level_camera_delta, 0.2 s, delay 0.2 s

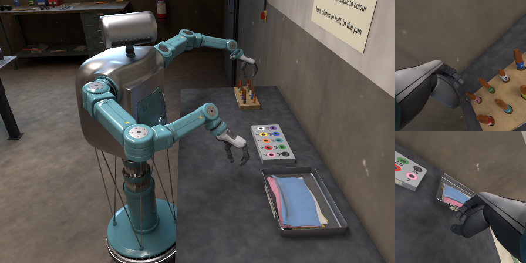R 133 724 959, 7 100 -3, 92 -7 -39, 20, tips 15 29 124, 21 64 125, 4 64 125. L 305 727 1836, 8 100 0, -100 8 -2, 34, tips 15 -23 124, 21 -71 126, 4 -71 125. Base. Camera 846, -1 52 85, 100 3 0

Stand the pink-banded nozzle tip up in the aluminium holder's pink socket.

R500500500500500500501t500500500m500500500 L496530500500500500501t500500500i500500500m500500500 B500500500
